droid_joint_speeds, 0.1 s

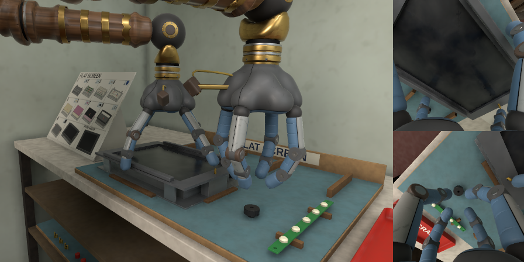R joints 5 -3 -6 97 0 -94 -11, 519 -233 872, 0 0 -100, 98 20 0, 41, tips 0 -31 179, 31 0 179, 0 30 179, -31 0 179. L joints -6 5 -21 85 2 -89 32, 528 29 846, 0 0 -100, -100 -8 0, 195, tips 0 115 176, 146 0 157, 0 -116 176, -147 0 157. Torso joints 638. Camera 145 -500 1026, 66 73 -18, 75 -67 2

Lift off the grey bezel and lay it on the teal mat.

[0.00, 0.00, 0.00, 0.00, 0.00, 0.00, 0.00, 0.79, 0.000, 0.000, 0.000, 0.000, 0.000, 0.000, 0.000, 0.000, 0.000, 0.000, 0.000, 0.000, 0.00, 0.00, 0.00, 0.00, 0.00, 0.00, 0.00, 0.02, 0.000, -0.030, 0.000, 0.000, 0.000, 0.000, 0.000, 0.020, 0.000, 0.000, 0.000, 0.000, 0.000]
